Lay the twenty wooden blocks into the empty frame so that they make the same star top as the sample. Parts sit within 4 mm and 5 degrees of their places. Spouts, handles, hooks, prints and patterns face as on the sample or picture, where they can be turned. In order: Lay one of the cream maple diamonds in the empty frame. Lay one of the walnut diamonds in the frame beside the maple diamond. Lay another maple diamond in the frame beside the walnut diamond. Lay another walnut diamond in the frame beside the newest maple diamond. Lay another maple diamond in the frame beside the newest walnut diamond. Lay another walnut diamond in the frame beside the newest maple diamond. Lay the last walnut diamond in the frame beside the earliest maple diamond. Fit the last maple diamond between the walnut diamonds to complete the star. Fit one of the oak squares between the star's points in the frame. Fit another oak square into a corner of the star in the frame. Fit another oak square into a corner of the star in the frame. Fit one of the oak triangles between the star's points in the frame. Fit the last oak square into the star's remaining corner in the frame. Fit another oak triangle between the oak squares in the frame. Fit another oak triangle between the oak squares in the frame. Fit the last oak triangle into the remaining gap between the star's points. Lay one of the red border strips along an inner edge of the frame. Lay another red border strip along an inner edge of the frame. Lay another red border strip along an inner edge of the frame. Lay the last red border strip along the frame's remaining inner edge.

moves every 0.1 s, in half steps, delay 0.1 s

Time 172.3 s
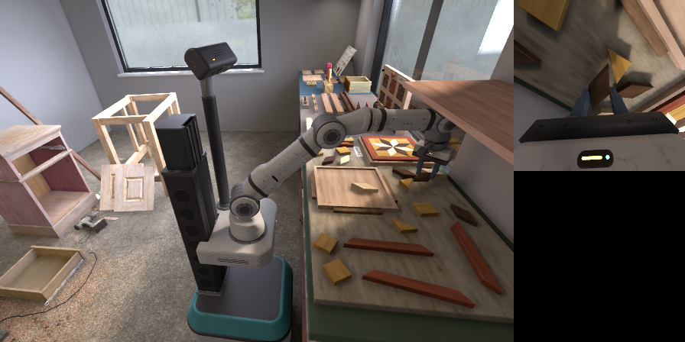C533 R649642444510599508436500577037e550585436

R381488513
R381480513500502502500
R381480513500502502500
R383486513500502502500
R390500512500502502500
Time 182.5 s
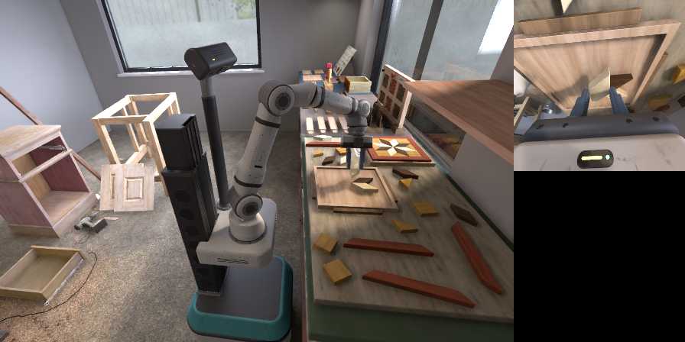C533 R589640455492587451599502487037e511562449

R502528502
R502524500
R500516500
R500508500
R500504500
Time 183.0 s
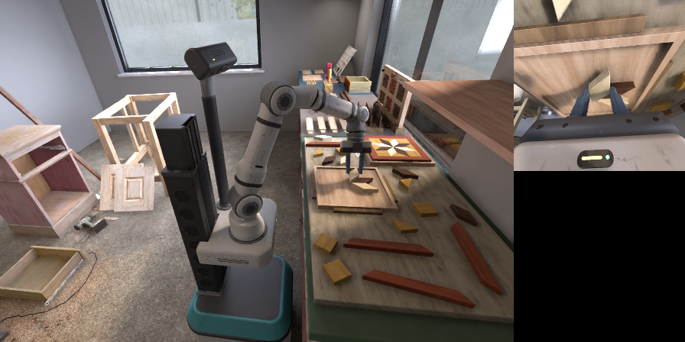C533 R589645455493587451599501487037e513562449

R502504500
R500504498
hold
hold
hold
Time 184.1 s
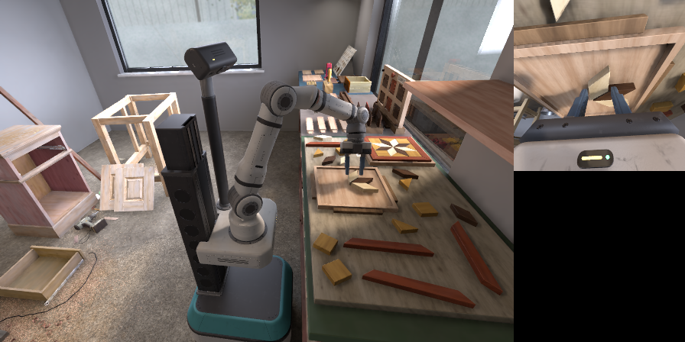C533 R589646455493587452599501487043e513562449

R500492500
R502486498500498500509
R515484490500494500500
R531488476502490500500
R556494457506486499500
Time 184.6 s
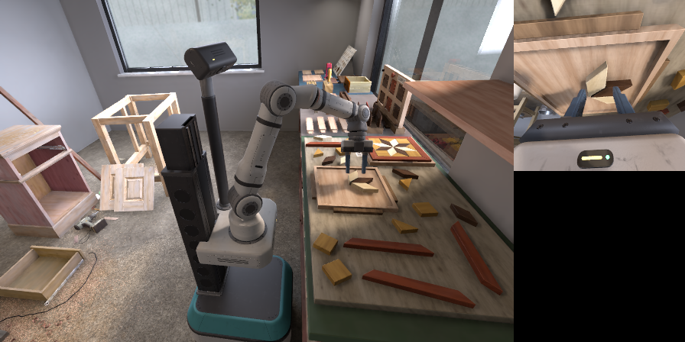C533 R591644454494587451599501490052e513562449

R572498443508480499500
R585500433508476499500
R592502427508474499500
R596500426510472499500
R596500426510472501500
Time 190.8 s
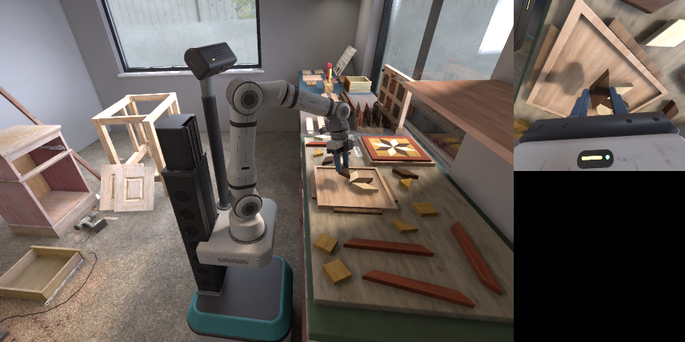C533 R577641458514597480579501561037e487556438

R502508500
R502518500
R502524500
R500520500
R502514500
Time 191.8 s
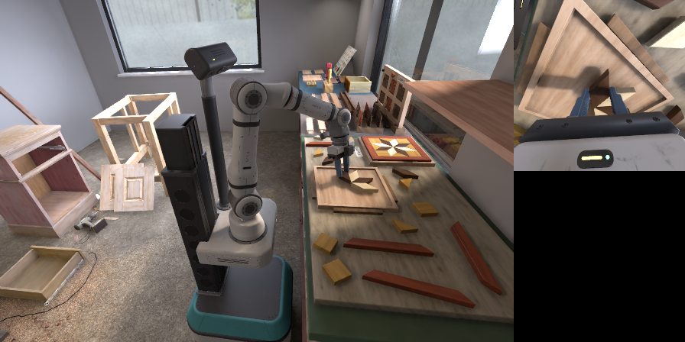C533 R579647457514597480579501561037e490556439

hold
R500500502500500500510
R500500500500500500506
R500500500
hold
hold
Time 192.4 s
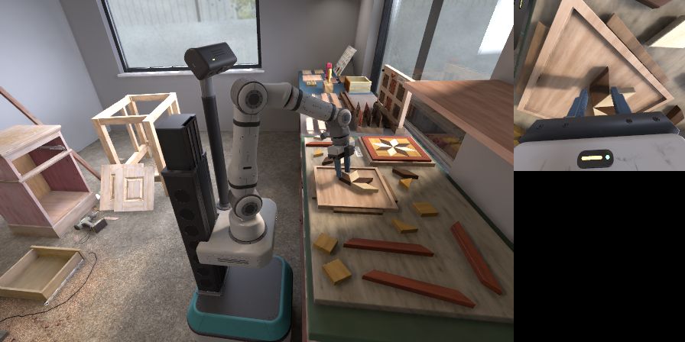C533 R579647457514597480579501561043e490556439

hold
R500490500
R499482504500498500509
R500480518500494500500
R499484538502488502500
R501486567504480503500
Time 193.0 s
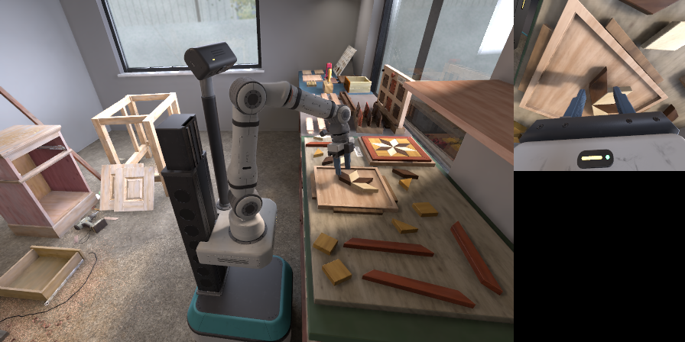C533 R579644460515597480577501563052e489556439

R502486589505472505500
R502484605505466507500
R501484613507464507500
R501488617507462507500
R501490617505462507500
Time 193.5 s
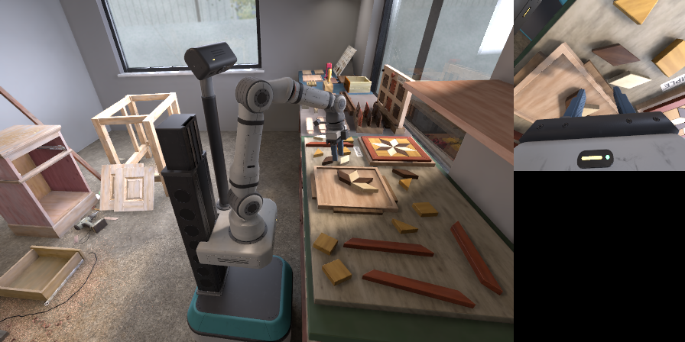C533 R579640484514598488558501581052e494557443

R501494617505462509500
R499496617505462509500
R499500617505462509500
R501502615505462509500
R501506615503464508500
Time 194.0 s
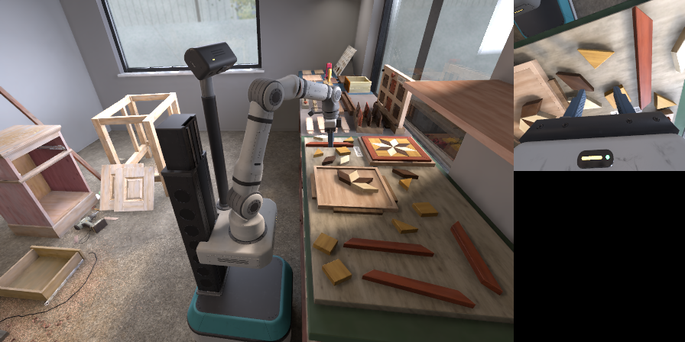C533 R579639513509599496528502596052e503560455

R499510615503464508500
R499514617503462508500
R499516613503462508500
R500516607501464508500
R499516597501468508500
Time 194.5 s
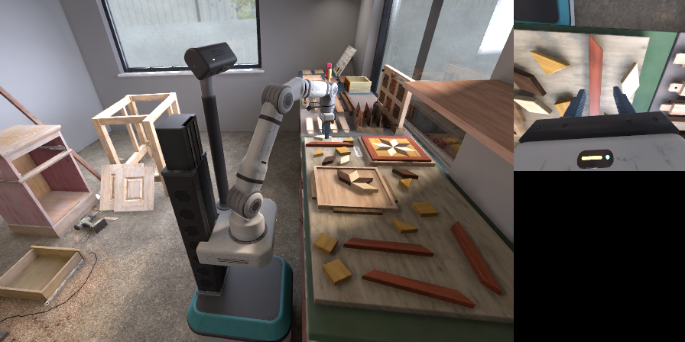C533 R579642542502600499495501600052e514570472

R500514577499476506500
R499510554499482504500
R498504530
hold
hold
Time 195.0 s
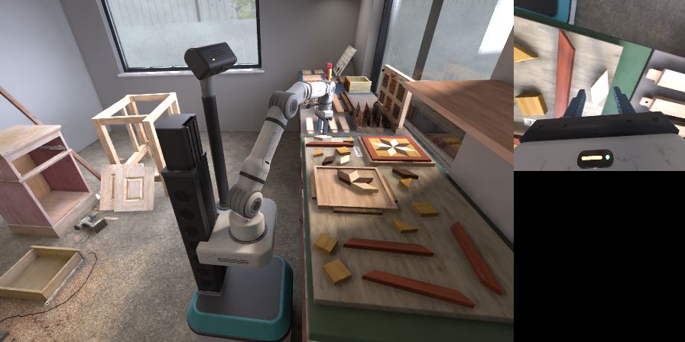C533 R579644557499600498479501598052e521580486

hold
hold
R504516499
R506532499502500500500
R504538501
R502526500
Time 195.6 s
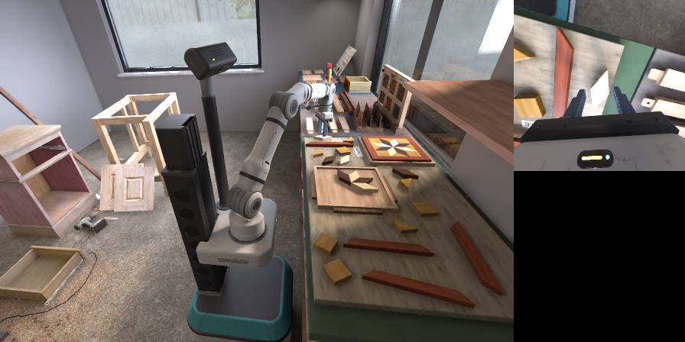C533 R579648557498600499479501598052e521580486

R500516500
R500512500
hold
hold
hold
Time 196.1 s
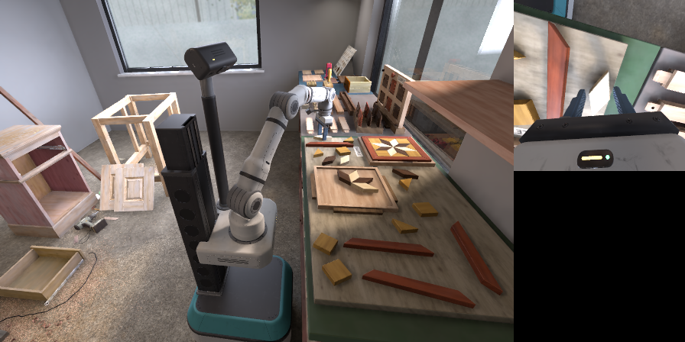C533 R579652557498600500479500598052e522581486

R500498500500500500460
R500498500500500500460
R500500500500500500460
hold
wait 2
R500500498500500500460
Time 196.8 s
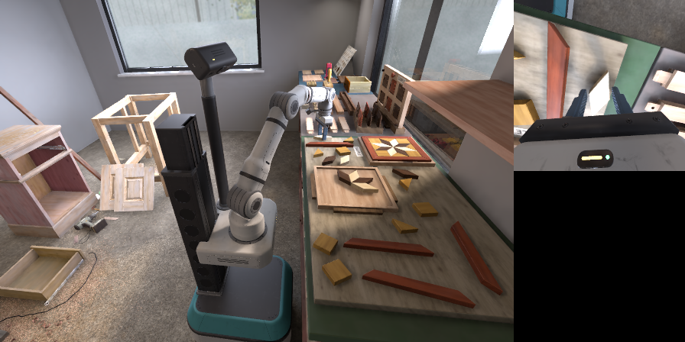C533 R579652557498600500479500598042e522581486

R500498498500500500490
R500496500500500500490
R500476500500500500490
R498456498
R498444482
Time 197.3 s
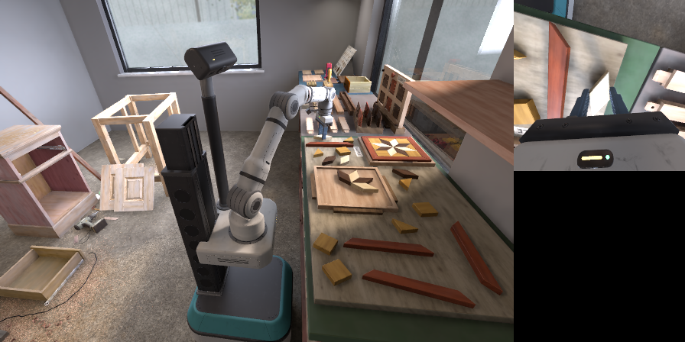C533 R579651557498600499479500598037e521580486

R497448463500502500500
R494462437500506500500
R493476416500508500500
R491484400500510500500
R490486392498510500500
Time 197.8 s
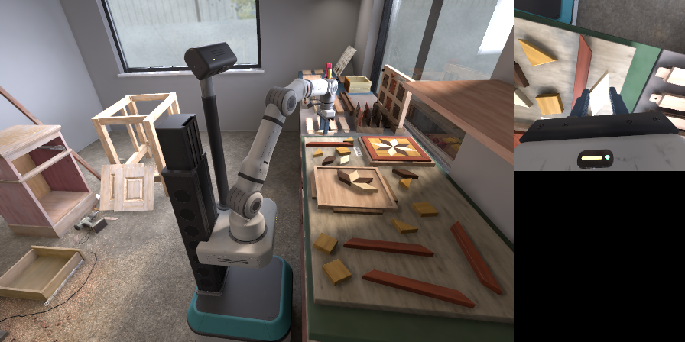C533 R578640545499600500482500598037e517573477

R488486390498510500500
R488488390498510500500
R490490390500510500500
R490492390500510500500
R490494390500510500500
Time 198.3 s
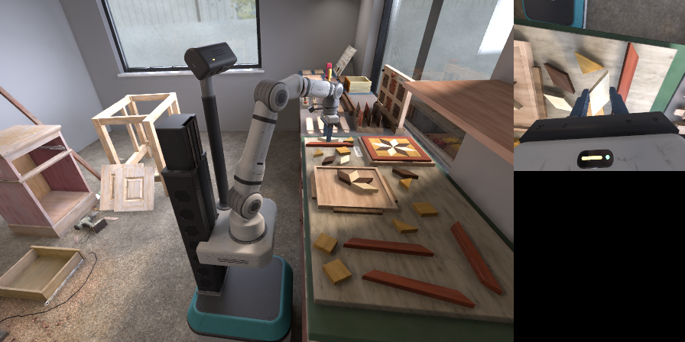C533 R576637518499600500491500600037e507562458

R490498390498510502500
R490502388498510502500
R490506390498510500500
R488506390498510500500
R488508390498510500500
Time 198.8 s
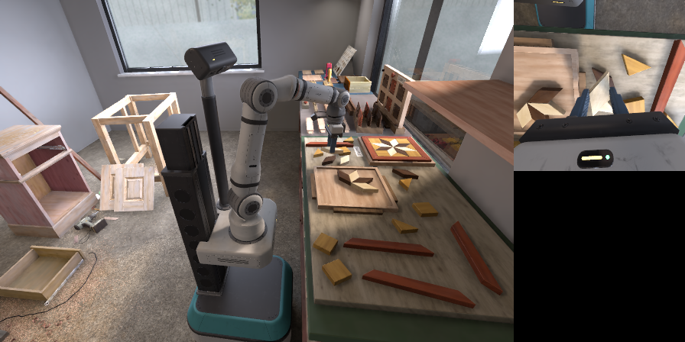C533 R574637490498600500500500600037e496557445

R490512388500510500500
R490514390500510500500
R491514396498510500500
R492514406498508500500
R494512425498506500500
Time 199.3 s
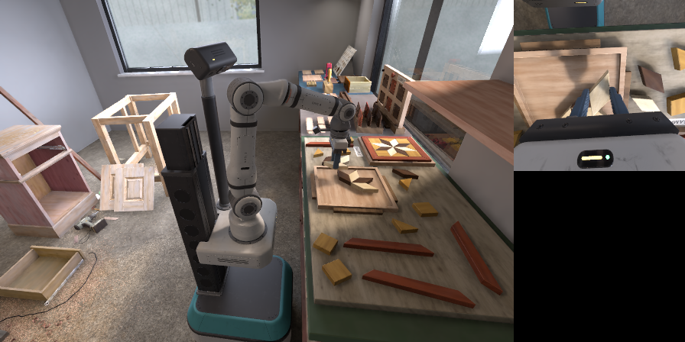C533 R571640463498600501509499600037e486556437

R495508445498504500500
R498504471
hold
hold
hold
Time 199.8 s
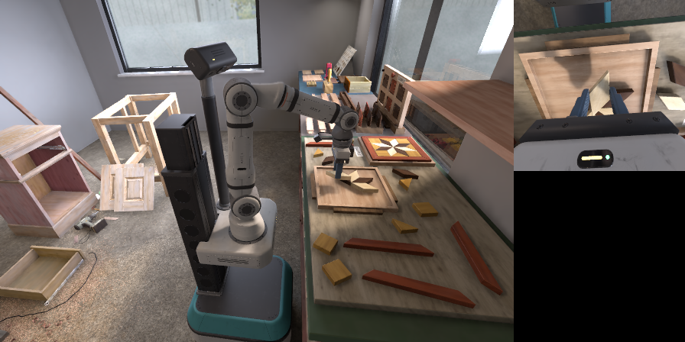C533 R570642451499600500512500599037e483555435

hold
R500508500502502502500
R500516500
R500522500500502500500
R500522500
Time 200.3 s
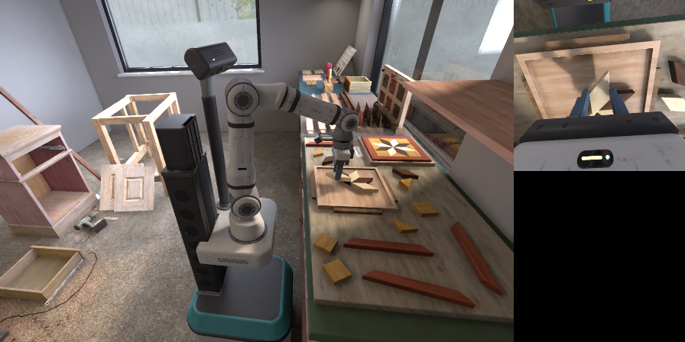C533 R570644451498600501513500599037e484555436

R500522500
R502524500
R502518502
R502510502
hold
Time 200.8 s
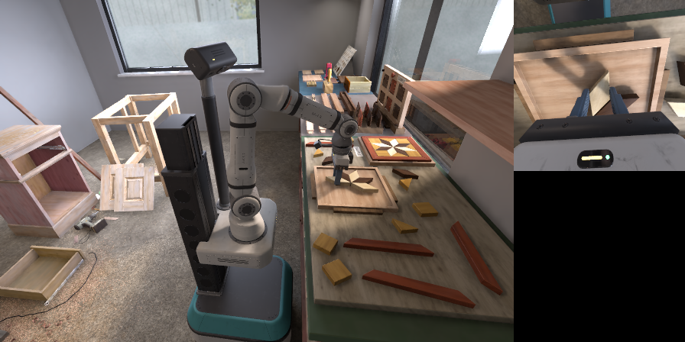C533 R570650451498600500513500599037e486556436

hold
R500502500500500500510
R500502500500500500506
hold
hold
hold
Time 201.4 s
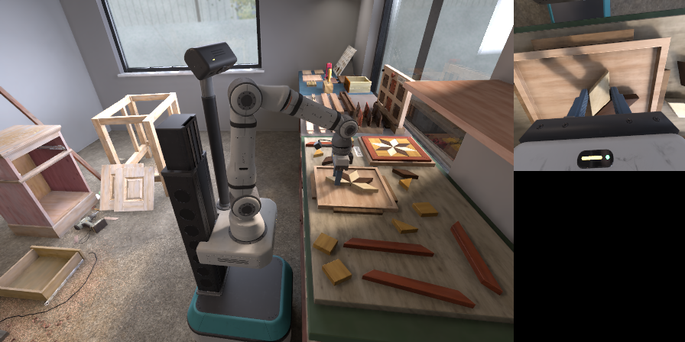C533 R570650451498600500513500599043e487556436

hold
R500478500
R502460500500500500509
R516460502500502500500
R538478505
R565486509500504502500
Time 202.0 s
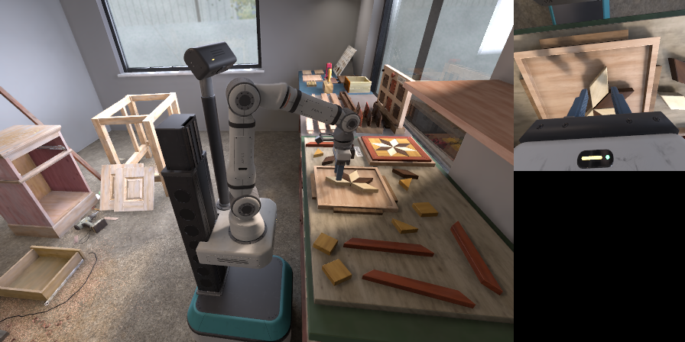C533 R572644451498600500514500599048e486556436

R585484513500506500500
R601482515500508500500
R609482516500508500500
R613488517500506500500
R611494517500506498500
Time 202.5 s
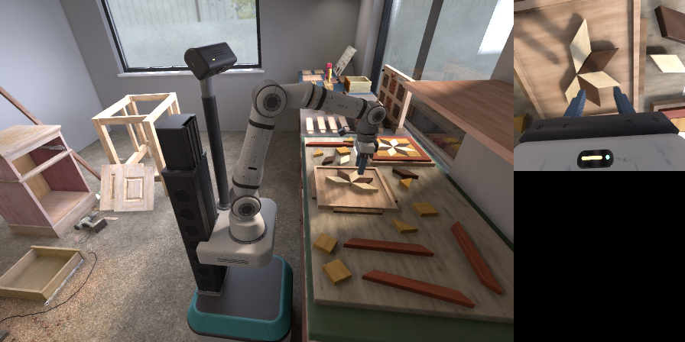C533 R595640455497600500519500598052e505559439

R611502517500508498500
R611508517500508498500
R613514517500508500500
R611518517500508498500
R605526516500506498500
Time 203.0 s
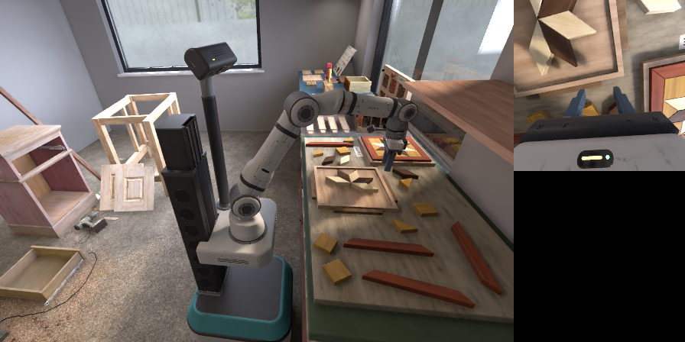C533 R624641459497600500525500597052e531570443

R595528514500506498500
R575518512
R553502509500504498500
R526494505
R510496501
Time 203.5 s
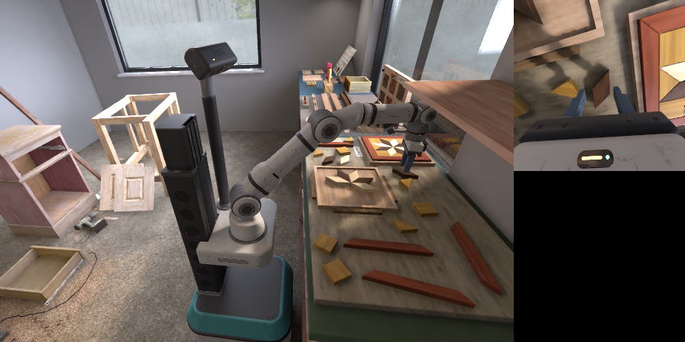C533 R643645462498600500530500596052e552588447

R502500500500500500500
hold
hold
R498514500
R498528500
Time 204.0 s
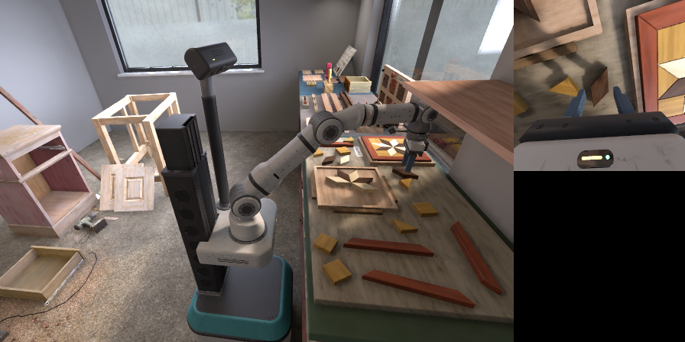C533 R644645463498600500530500595052e553589447

R498534500
R500526500
R500518500
R500512500
hold
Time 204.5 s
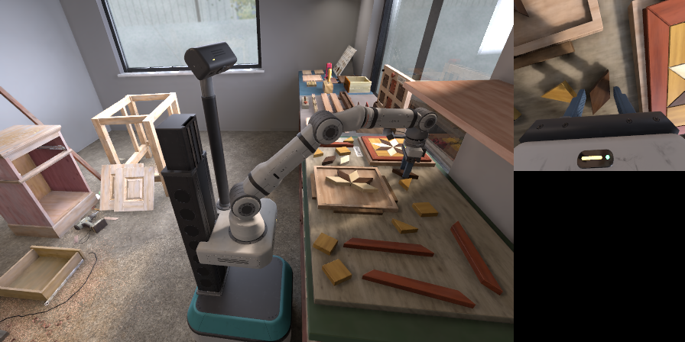C533 R644652462498600500530500595052e553589447

hold
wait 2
R500500500500498500460
R500500500500498500460
R500500500500500500460
R500500500500500500460
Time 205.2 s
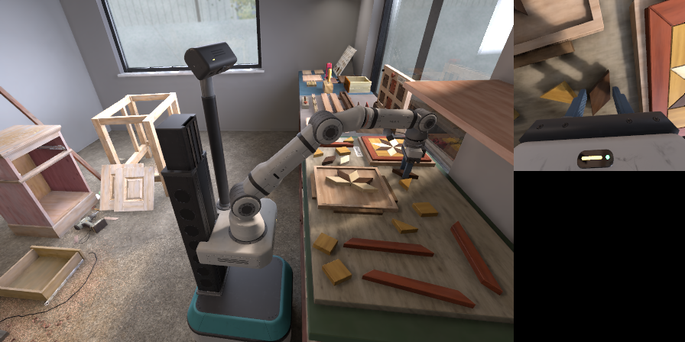C533 R643652462498600500529500596044e553589447

R500500500500500500461
hold
R500496500
R498476500
R496456499
R484452496500494500500
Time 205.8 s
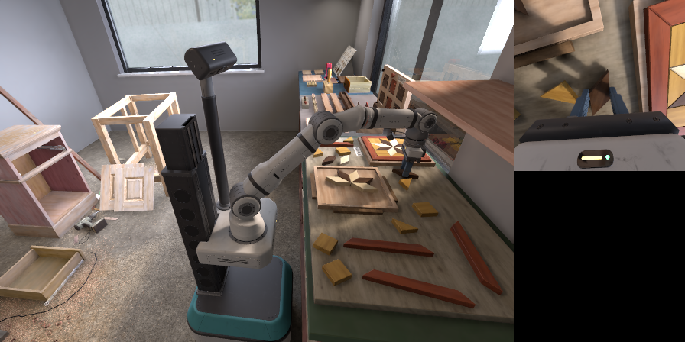C533 R644651462498600500529500596037e553589447

R467462490500488500500
R444474483500480500500
R424482478500474500500
R413486474500468500500
R405484471500464500500
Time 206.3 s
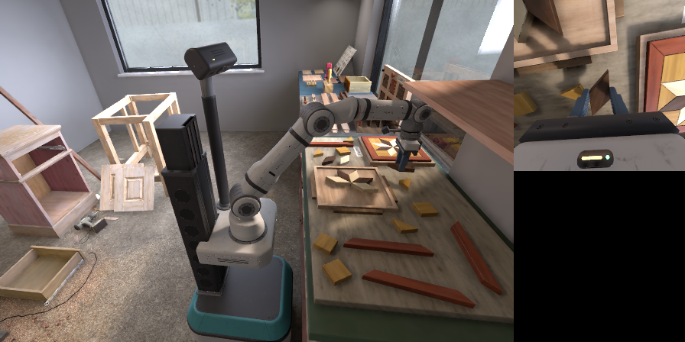C533 R633642460498600500517500599037e543579445

R401478469500464500500
R401476471498464502500
R403478471498464502500
R403484471500462502500
R401492471500464502500
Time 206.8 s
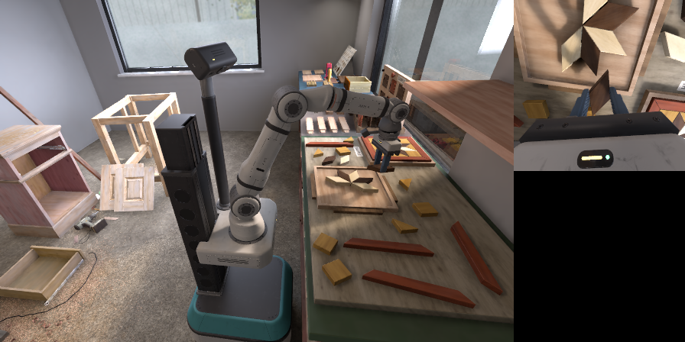C533 R609638452499600499485500599037e519564440

R401502471500464500500
R403510471500464500500
R403514469500464502500
R409516474500466502500
R417516475500468502500
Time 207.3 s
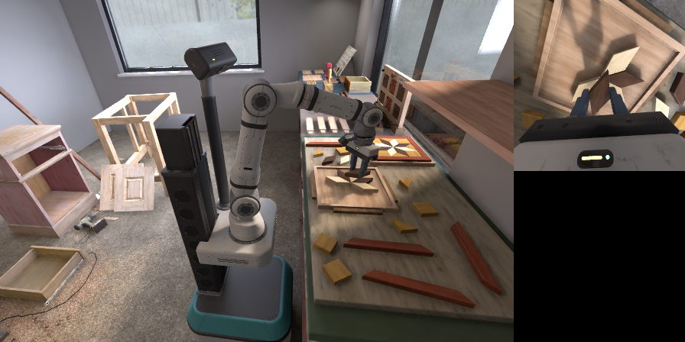C533 R584639444499600500455500589037e496557436

R434514479500476500500
R453510486500482500500
R475506493
hold
hold
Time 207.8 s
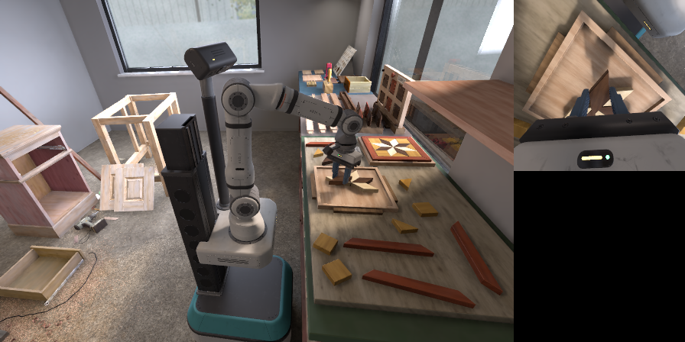C533 R569642440499600500438499579037e482555435

hold
hold
R500508502
R500516502498500500500
R500522500
R498522500
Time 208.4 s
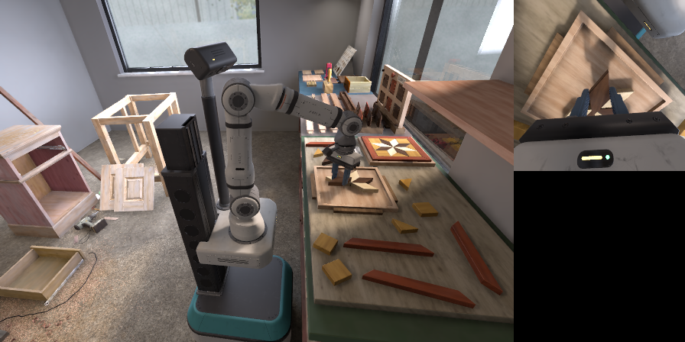C533 R569643440499600499439500579037e482555435

R500524500
R500524502
R500518502
R500510502
hold
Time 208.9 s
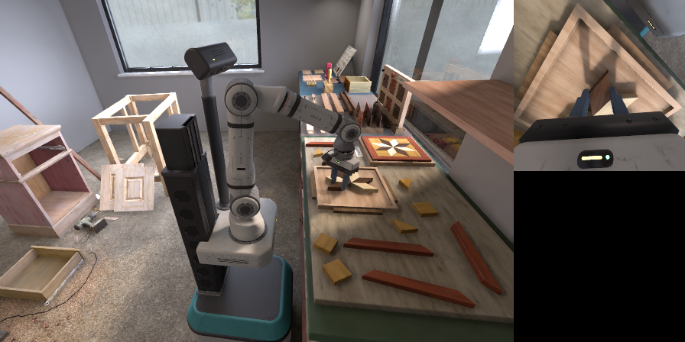C533 R569649440499600499439500579037e484555435

hold
hold
R500500500500500500510
R500500500500500500506
hold
hold
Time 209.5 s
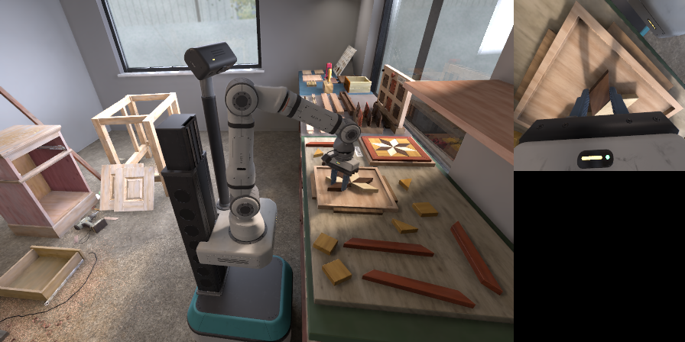C533 R569650440499600499439500579042e485555435

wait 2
R500480500
R500462502500500500509
R500462516500502500500
R502476534500506500500
R505482557500512500500
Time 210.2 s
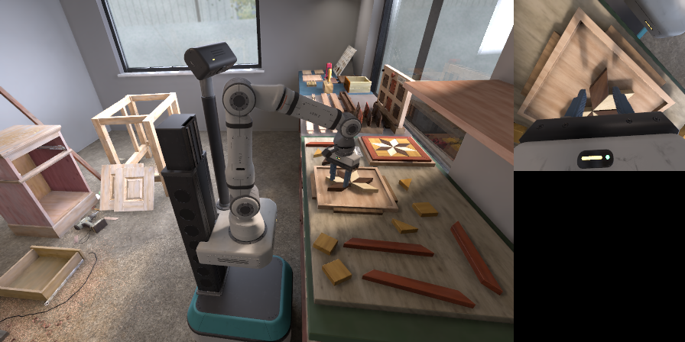C533 R569644441499600499439500579052e483555435

R506482575500516500500
R508482590502518500500
R507486598502520500500
R507492600502520500500
R507498602500520500500
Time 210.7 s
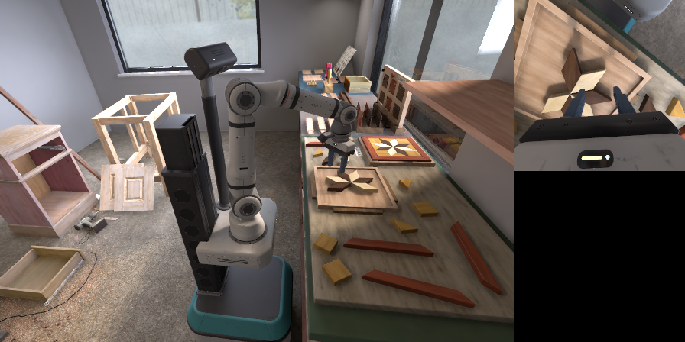C533 R571640460498600499450500587052e486556437

R507506600500520500500
R507512600502520500500
R508518594502520500500
R507520586502518500500
R505518569502514500500
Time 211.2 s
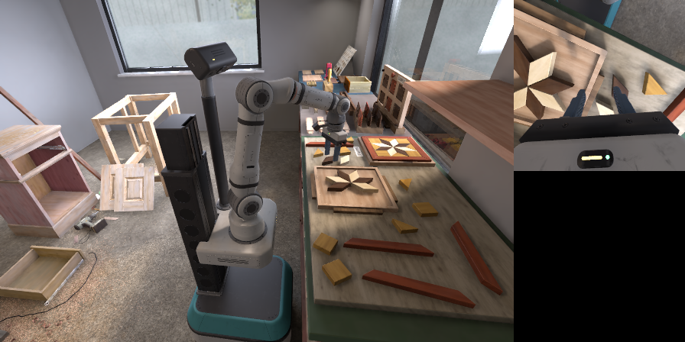C533 R572642485498600498466501594052e495557443

R504514549502510500500
R501508526
hold
hold
hold
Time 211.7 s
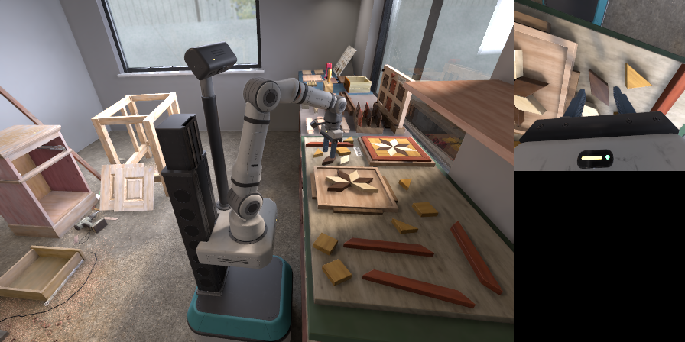C533 R573645496498600499473501596052e500558448

hold
R502516498500500498500
R502530500
R502534500
R500526500
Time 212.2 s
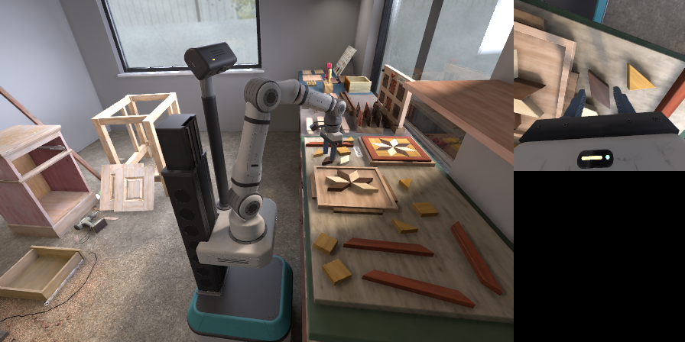C533 R573648496499600499473500596052e500559449

R500518500
R500512500
R500506500
hold
hold
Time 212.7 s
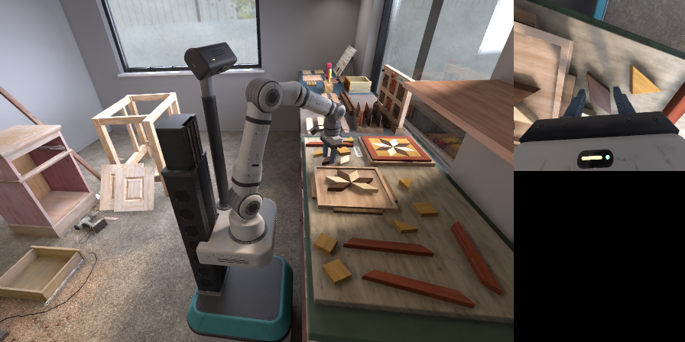C533 R573652496499600499473500596052e502559449

hold
R500500500500500500460
R500500500500500500460
R500500500500500500460
R500500500500500500461
hold
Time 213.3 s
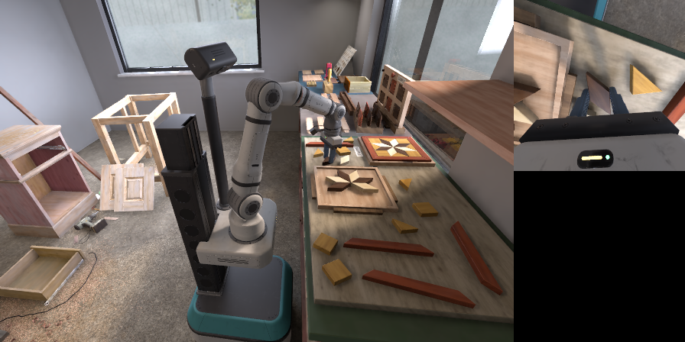C533 R573652496499600499473500596037e502559449

hold
R500488500
R498466500
R501448490500496500500
R504442472500486500500
R511448447500474500500
